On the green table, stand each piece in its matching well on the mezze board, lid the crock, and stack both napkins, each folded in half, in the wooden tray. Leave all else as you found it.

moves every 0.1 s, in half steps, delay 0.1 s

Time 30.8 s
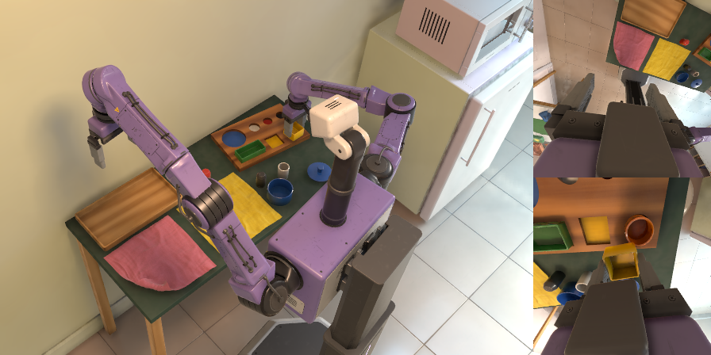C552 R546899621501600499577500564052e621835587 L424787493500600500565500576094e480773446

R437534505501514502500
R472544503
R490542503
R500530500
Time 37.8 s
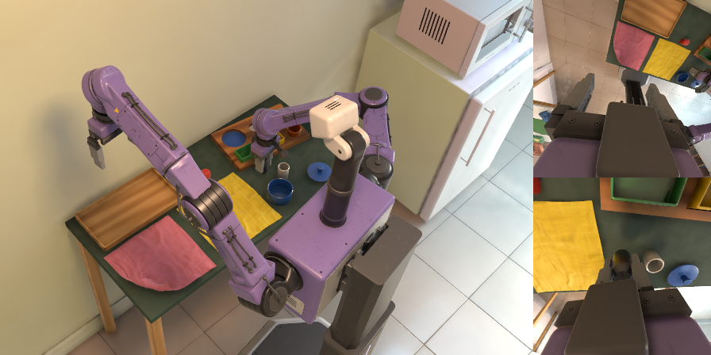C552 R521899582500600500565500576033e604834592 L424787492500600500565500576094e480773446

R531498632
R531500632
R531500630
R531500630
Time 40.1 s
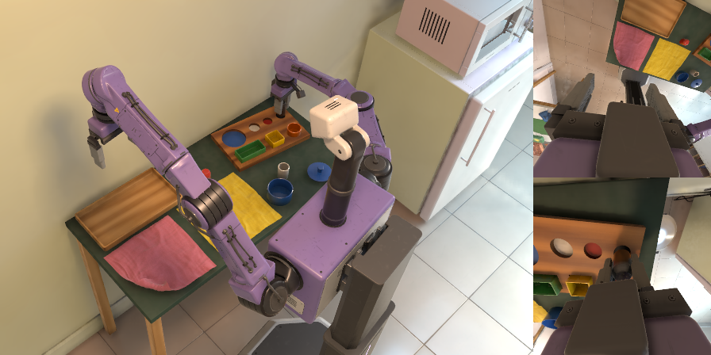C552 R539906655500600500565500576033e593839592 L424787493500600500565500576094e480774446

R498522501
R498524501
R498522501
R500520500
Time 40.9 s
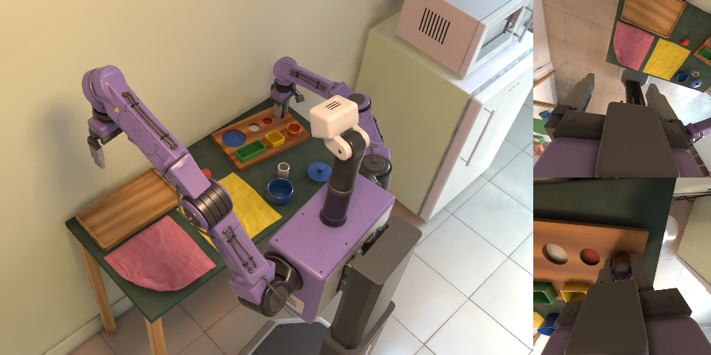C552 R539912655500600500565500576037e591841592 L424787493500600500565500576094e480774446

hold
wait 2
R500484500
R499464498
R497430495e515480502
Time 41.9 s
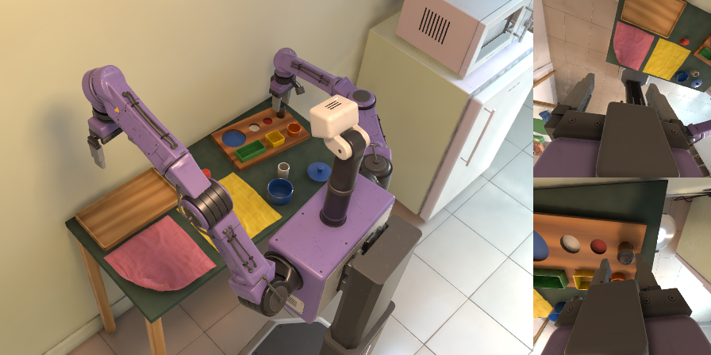C552 R537899653500600500565500576046e594837592 L424787493500600500565500576094e480773446

R414492397e492496500
R414500395e482500501
R413502393e473502499
R414500395e465498499
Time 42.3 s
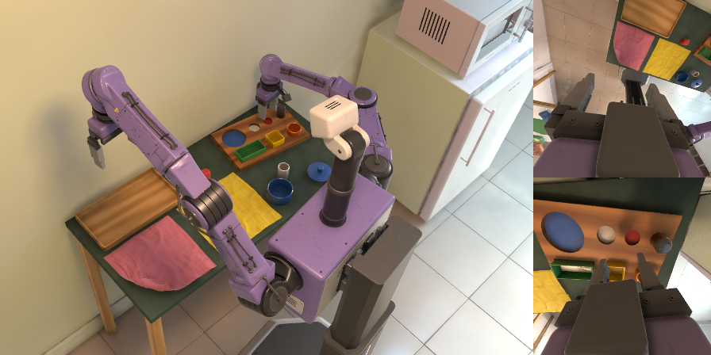C552 R523896637500600500565500576052e594835592 L424787493500600500565500576094e480773446

R412500395e456496497
R412500395e449496495
R411500393e442496493
R413500393e437496490
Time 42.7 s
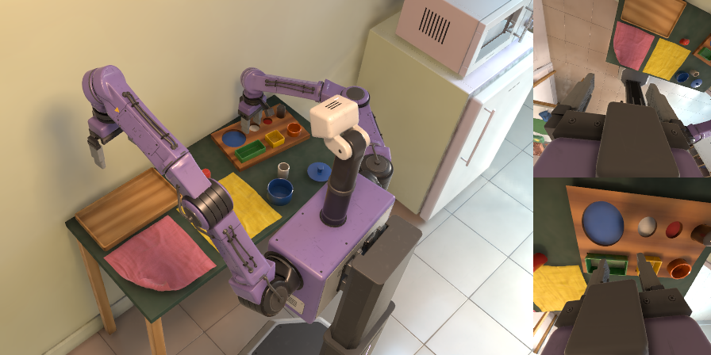C552 R508896620500600500565500576052e587835592 L424787493500600500565500576094e480773446

R414500395e432496487
R414500395e429496482
R414500395e423496477
R414500395e420496472
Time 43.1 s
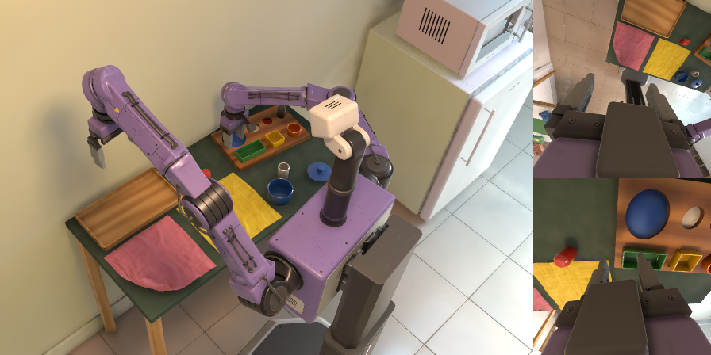C552 R493896602501600500565500576052e576834590 L424787493500600500565500576094e480773446

R414500395e418496466
R418502402e422498463
R427504414e430502463
R451516441
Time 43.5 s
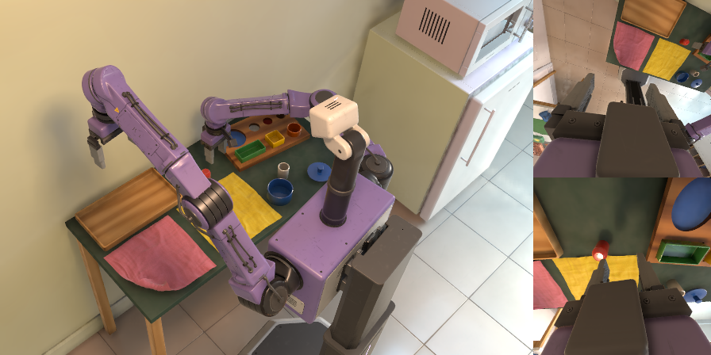C552 R479896585501600500565500576052e562833585 L424787493500600500565500576094e480773446

R475526467
R493524489
hold
hold
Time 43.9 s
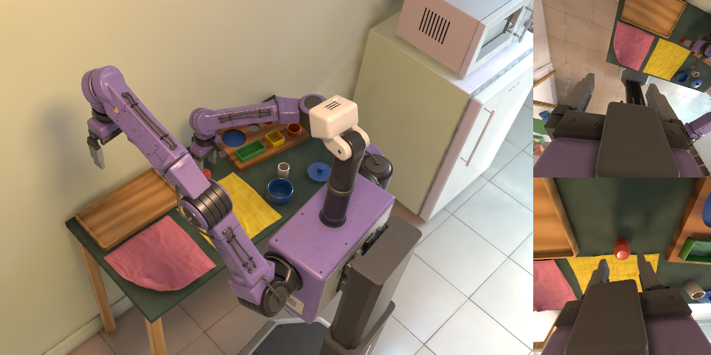C552 R472900577501600500565500576052e555835581 L424787492500600500565500576094e480773446

hold
R500500500
hold
hold
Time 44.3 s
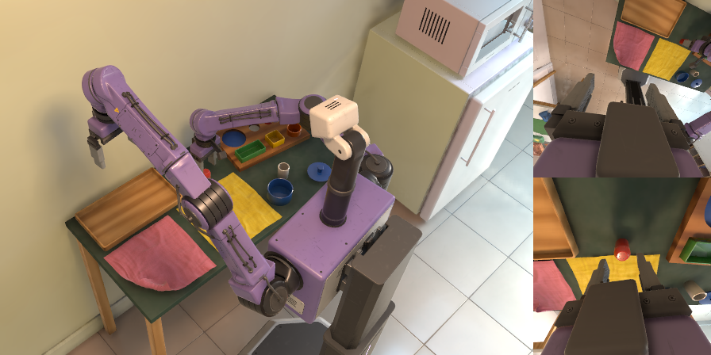C552 R472900577500600500565500576052e555835581 L424787492500600500565500576094e480773446

R501516502
R499532502501502502500
R499552502
R498560501e497530497
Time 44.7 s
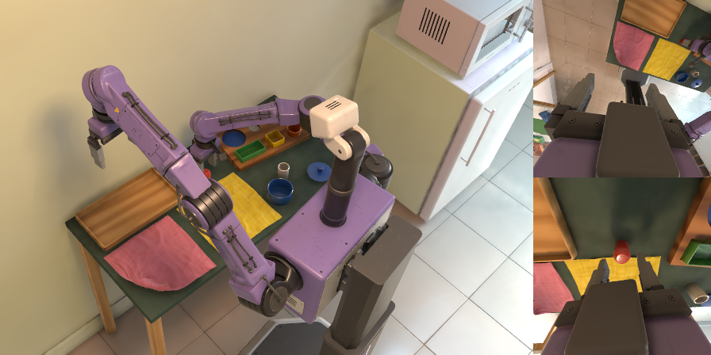C552 R472903577500600500565500576052e555836581 L424787492500600500565500576094e480773446

R500560500e495534495
R500554500e497532495
R500536500
hold
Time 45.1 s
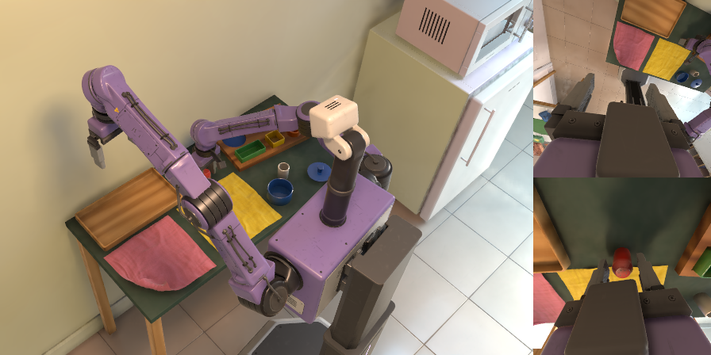C552 R472913577500600500565500576052e554841580 L424787493500600500565500576094e480774446

hold
hold
R500500500500500500460
R500500500500500500460
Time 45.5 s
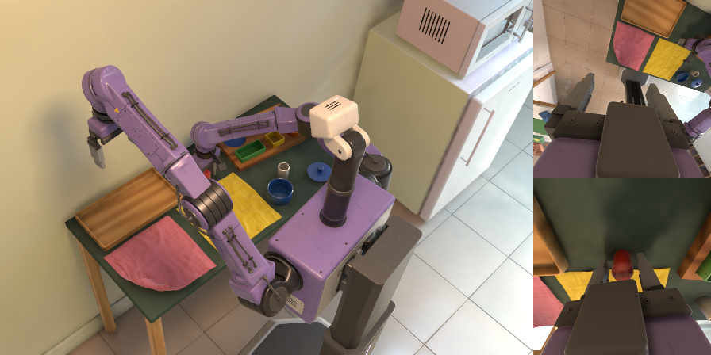C552 R472915577500600500565500576052e554842580 L424787492500600500565500576094e480774446

R500500500500500500460
R500500500500500500490
R500500500500500500490
R500500500500500500490
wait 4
R500482500
R502462501
R504426507
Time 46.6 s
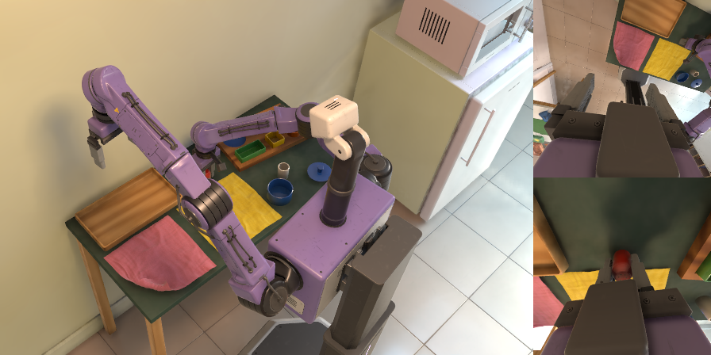C552 R472914577500600500565500576033e554842580 L424787493500600500565500576094e480774446

R513404517500498500500e519456516
R535414544500490500500e540464525
R559444573499482498500e561482533
R578476599499478498500e576496537
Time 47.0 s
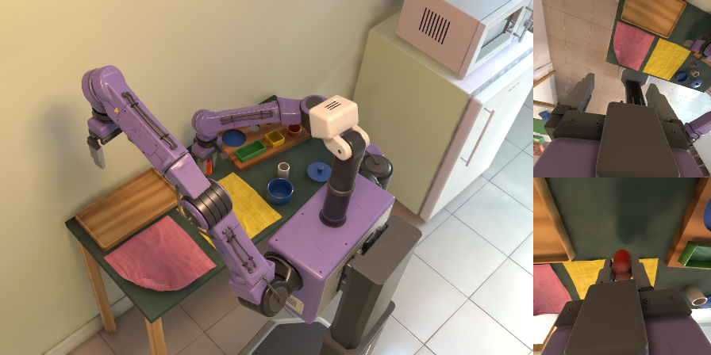C552 R474901580499600500564501577033e558836583 L424787492500600500565500576094e480774446

R585494610499476498500e577506533
R586500613500476500500e579508531
R588502613502476499500e577508525
R588500613502476499500e574508520
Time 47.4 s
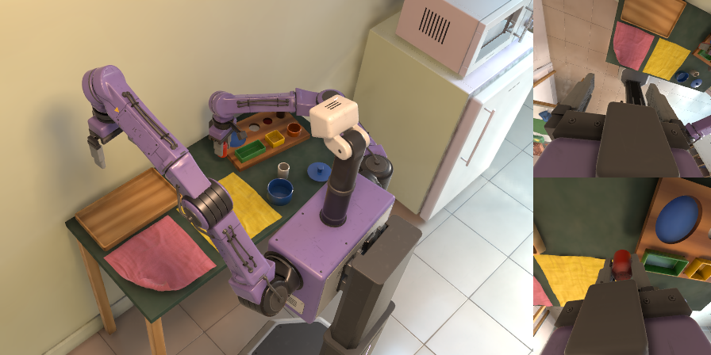C552 R487898597500600499553501585033e571836589 L424787493500600500565500576094e480773446

R588500613501476498500e564508514
R588500613499476498500e556508510
R586500613500476500500e552504509
R588500613500476500500e543504507
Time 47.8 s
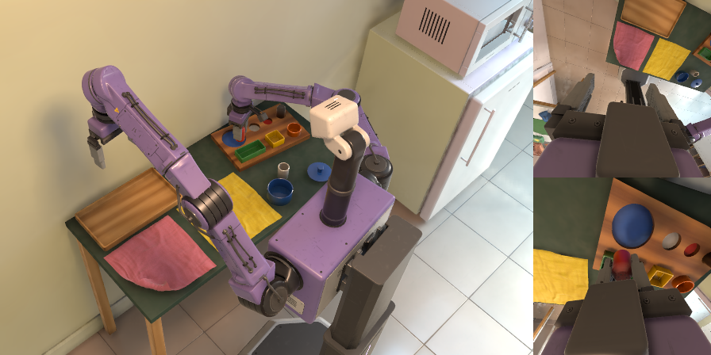C552 R502898616500600500540500592033e582837591 L424787493500600500565500576094e480773446

R586500613500474500500e536506503
R586500611500476500500e525508501
R582504606502476499500e515508502
R566516584502482499500
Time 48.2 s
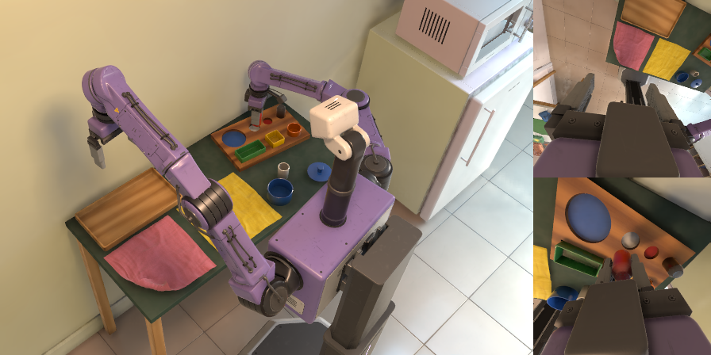C552 R517898635500600499526501596033e589838592 L424787493500600500565500576094e480774446

R546530556502486499500
R522542529
R508544512
R501530502
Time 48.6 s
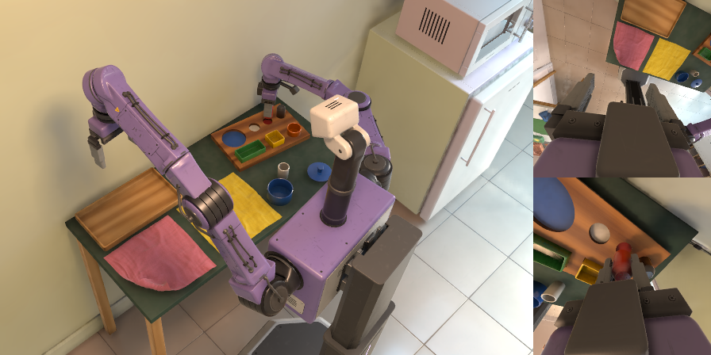C552 R526902647500600500518500598033e590840592 L424787493500600500565500576094e480773446

R500516500
hold
hold
hold
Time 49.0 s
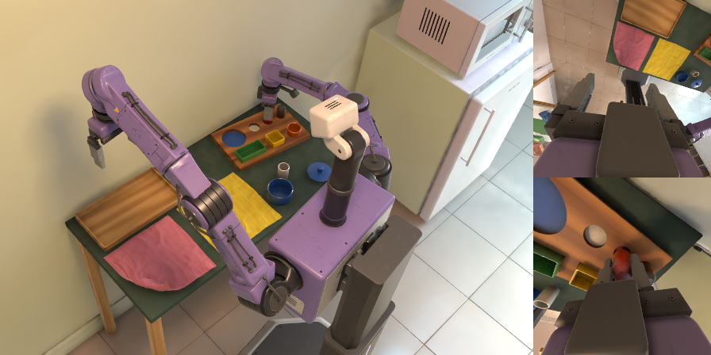C552 R527906647500600500517500598033e589841592 L424787493500600500565500576094e480773446

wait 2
R499506498
R499512498
R499520498
R500522500
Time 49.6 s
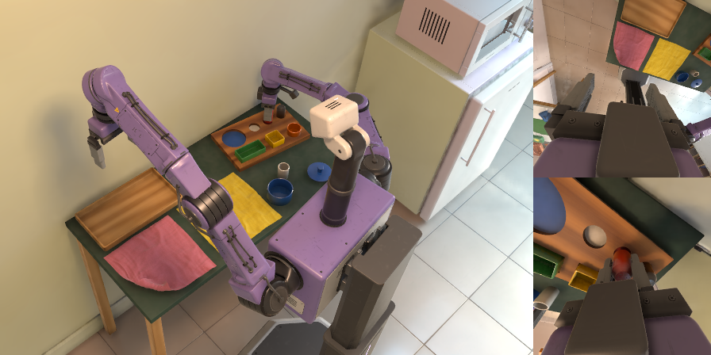C552 R526908647500600500517500598033e589841592 L424787493500600500565500576094e480773446

R500522500
R500520500
hold
R500508500500500500513
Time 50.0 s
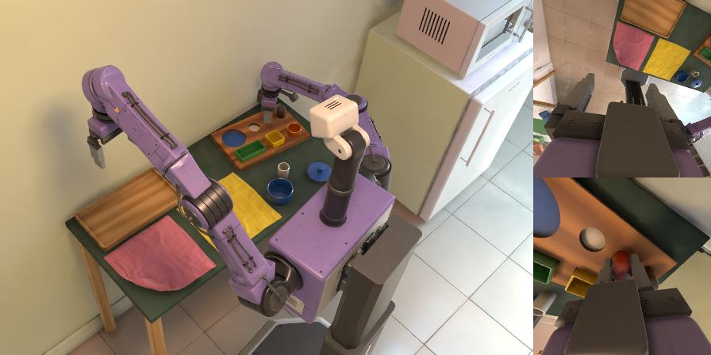C552 R526911647500600500518500598033e588843592 L424787493500600500565500576094e480773446

R500502500
hold
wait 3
R500482500
R499462498
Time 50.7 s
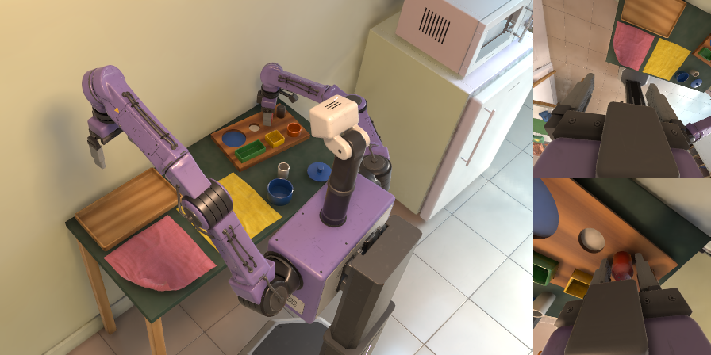C552 R526912647500600500518500598046e588843592 L424787493500600500565500576094e480773446

R502428491e518478505
R504408476500502500500e536474503
R512418443500510500500e563472504
R521450407500520500478e585476500
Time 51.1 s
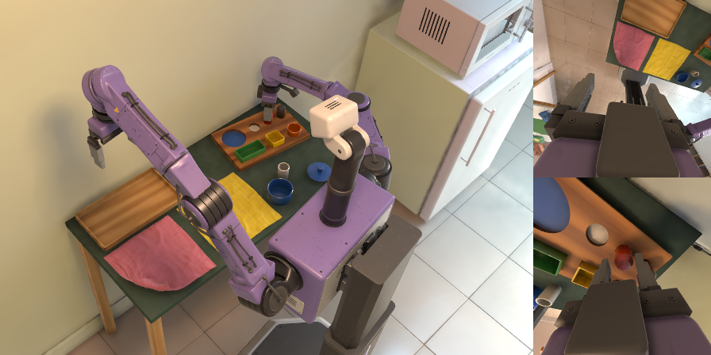C552 R527902646500600500518500598046e591840592 L424787493500600500565500576094e480774446

R527480377498526501500e596484495
R530496364498530501500
R529500360498528501500
R530502359498528499500
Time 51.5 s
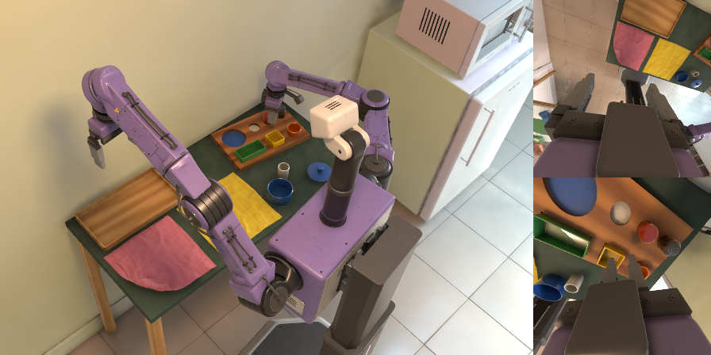C552 R530896629499600501530500595024e606837591 L424787493500600500565500576094e480774446

R530502357498528499500
R530504357498528499500
R528502358498528501500
R530504357498528501500
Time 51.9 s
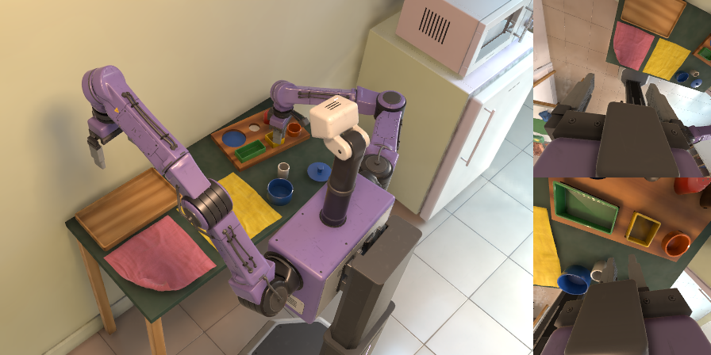C552 R535896605500600501545499589024e617835589 L424787492500600500565500576094e480774446

R529502360498528501500
R528504364498528499500
R524514388496522499500
R517526417498516499500
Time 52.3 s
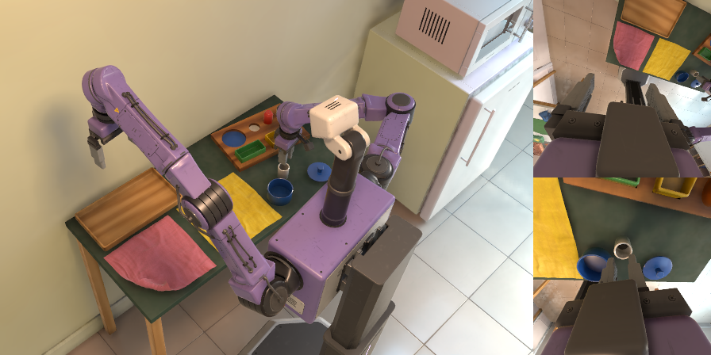C552 R539896582499600501559500581024e623835586 L424787492500600500565500576094e480774446

R510538454
R504542478
R502530493498502501500
R501516498
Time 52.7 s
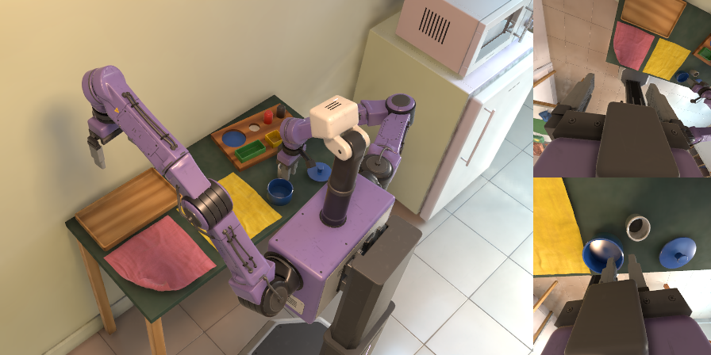C552 R541901571500600500564500577024e623835586 L424787492500600500565500576094e480774446

hold
hold
R500500500
hold
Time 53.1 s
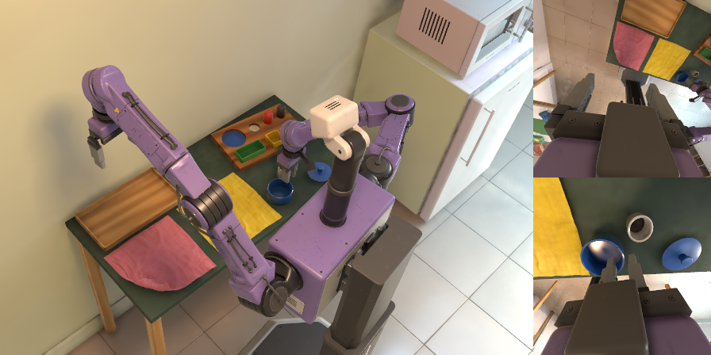C552 R542903571500600500565500576024e623836586 L424787493500600500565500576094e480774446

hold
R500510500e498508499
R500522500e496512499
R502538499
R500546500
R502544499
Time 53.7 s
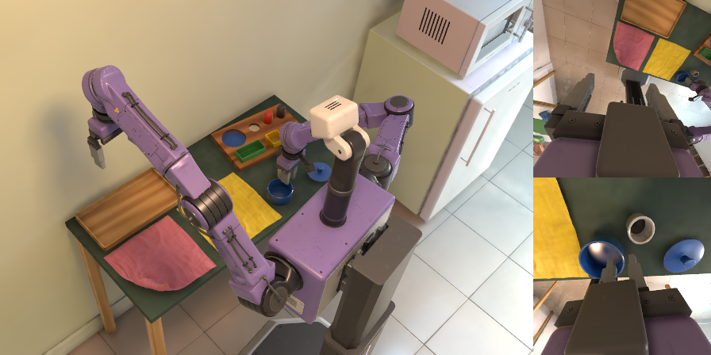C552 R542906571500600500565500576024e623837586 L424787492500600500565500576094e480774446

R499538498
R500524500
hold
hold
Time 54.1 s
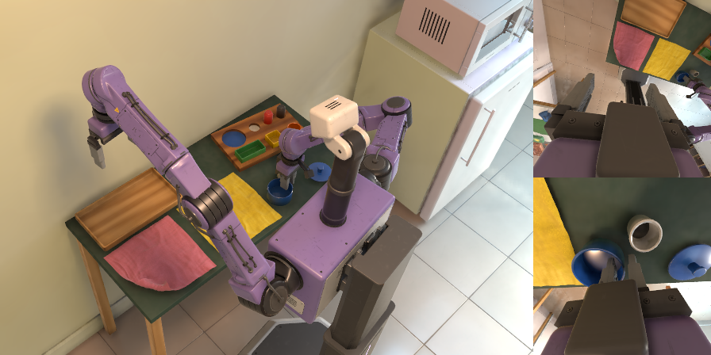C552 R542913571500600500565500576024e622839587 L424787493500600500565500576094e480773446

hold
R500500500500500500476
hold
hold
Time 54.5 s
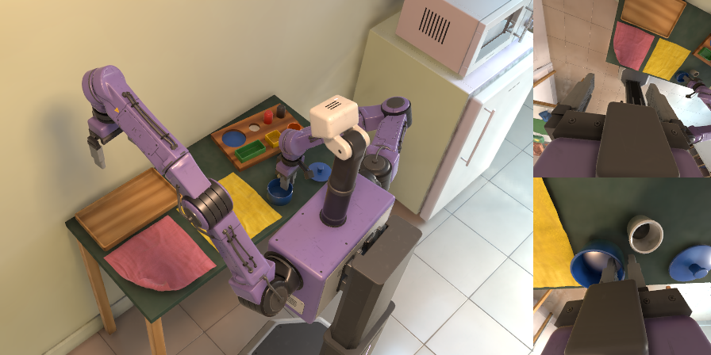C552 R542914571500600500565500576008e622839587 L424787493500600500565500576094e480773446

hold
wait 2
R500484500
R500462500
R499424502
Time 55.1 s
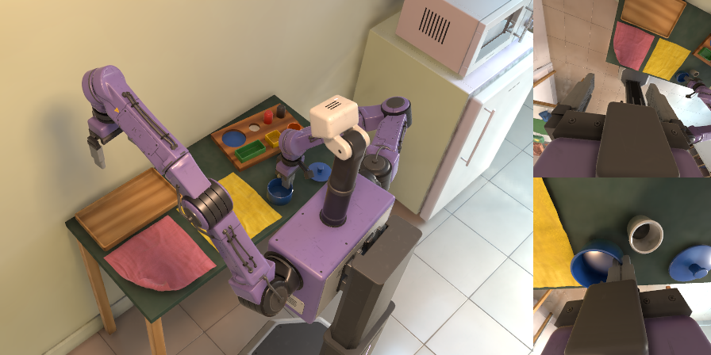C552 R542913571500600500565500576006e622839587 L424787493500600500565500576094e480773446

R492400510
R472406541
R449432574
R432464601e440496522
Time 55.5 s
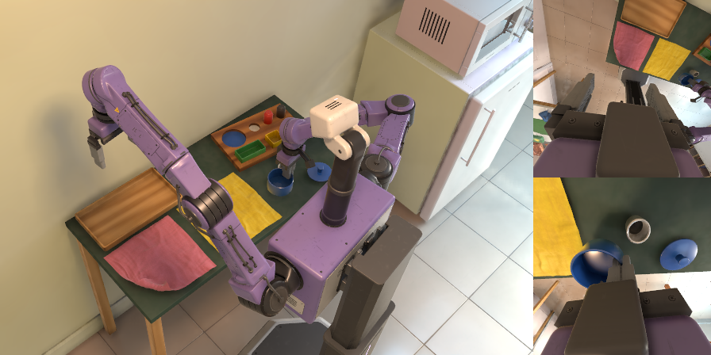C552 R540900573500600500565500576006e623835586 L424787492500600500565500576094e480773446

R423486614e430502523
R422498618e422508519
R420500619e417506516
R420500619502500501500e410506514
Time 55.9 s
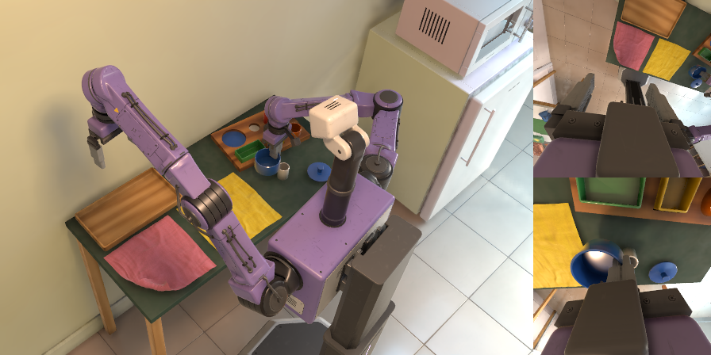C552 R529896591501600499565500576006e612835590 L424787493500600500565500576094e480774447

R422500616e408506510
R420500619e400506506
R422502618e394508499
R425504613e386508493
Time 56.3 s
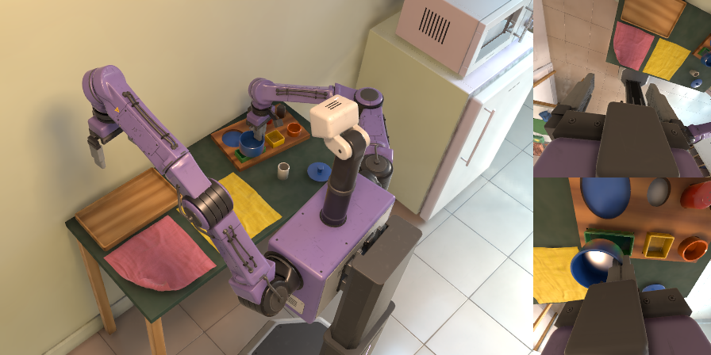C552 R515895611501600499565500576006e597836592 L424787493500600500565500576094e480773446

R431506604e386510485
R448522576e408516483
R467540548
R485552523
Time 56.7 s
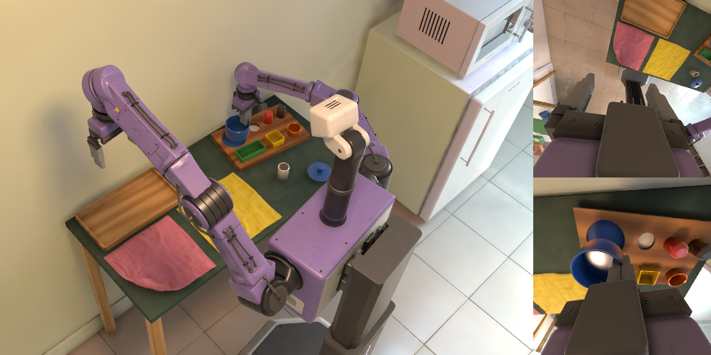C552 R504897629500600499565500576006e578837591 L424787493500600500565500576094e480773446

R496548509
R501534504500500500500
hold
R500504500
